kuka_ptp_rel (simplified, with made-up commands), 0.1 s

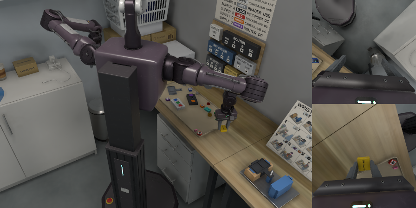R joints 83 102 -118 118 -57 -14 75, 258 -435 831, 1 1 -100, -44 90 0, 35. L joints -29 116 11 108 -63 15 121, 410 421 975, 0 0 -100, 0 100 0, 110. Torso joints 768. Base. Camera -907 -447 1864, 74 27 -62, 33 -94 -1

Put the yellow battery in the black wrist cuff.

R: PTP_REL {A1 -1.00, A2 3.51, A3 1.20, A4 -0.82, A5 0.02, A6 1.49, A7 -6.14}
R: GRIP(25.6)
